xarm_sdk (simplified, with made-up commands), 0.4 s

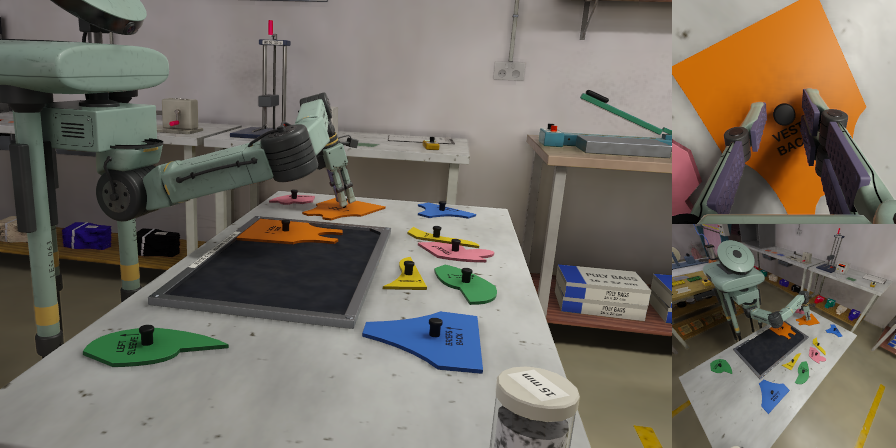R 563 435 36, 25 24 -94, 70 -71 0, 33. Base. Camera 999 -1068 387, -28 92 -26, 95 30 4
arm.set_servo_cartesian([563.0, 434.7, 36.3, 179.8, -20.2, 44.9])
arm.set_gripper_position(231)
base.move(0.0, 0.0, 0.0)

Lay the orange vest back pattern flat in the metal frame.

arm.set_servo_cartesian([563.9, 435.2, 35.3, 179.8, -20.2, 44.8])
arm.set_gripper_position(111)
base.move(-0.1, 0.1, 0.0)
